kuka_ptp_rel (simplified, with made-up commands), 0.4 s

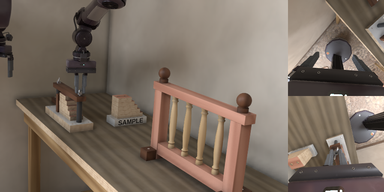R joints 81 64 -109 121 -69 -16 93, 349 -252 163, 0 0 -100, -78 62 0, 16. L joints -32 1 -12 136 -18 -106 42, 271 144 179, 0 -1 -100, 24 -97 0, 110. Torso joints 858. Base. Camera -825 -1274 540, 83 51 -24, 54 -84 7

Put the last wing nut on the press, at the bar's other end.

R: PTP_REL {A1 -3.46, A2 0.26, A3 4.05, A4 -0.29, A5 -1.54, A6 -0.74, A7 34.78}
R: GRIP(55.9)
